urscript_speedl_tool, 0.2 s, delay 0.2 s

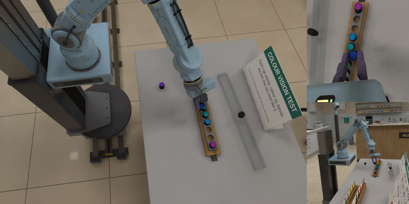R 161 750 332, 29 80 -53, -88 0 -47, 21. Base. Camera 837, -1 91 42, 100 2 0

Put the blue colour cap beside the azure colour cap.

speedl(in_tool([0.083, 0.002, 0.127, -0.13, -0.02, 0.15]), a=5)
rq_move(255)
set_base([0.000, 0.000, 0.00])
